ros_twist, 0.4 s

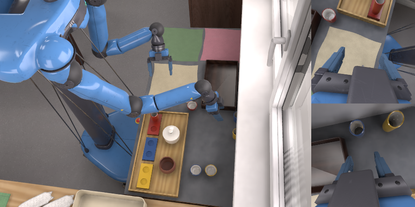R 633 -53 70, 35 0 -94, -1 -100 0, 58. L 319 131 125, 7 -57 -82, -99 -12 0, 94. Base. Camera 649 -856 1479, -20 50 -84, 98 16 -14

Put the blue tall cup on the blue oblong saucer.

right_twist: {linear: {x: 0.066, y: 0.003, z: -0.017}, angular: {x: 0.00, y: -0.03, z: 0.00}}
right_gripper: {position: 0.058}
left_twist: {linear: {x: 0.000, y: 0.000, z: 0.000}, angular: {x: 0.00, y: 0.00, z: 0.00}}
left_gripper: {position: 0.094}
cmd_vel: {linear: {x: 0.000, y: 0.000}, angular: {z: 0.000}}
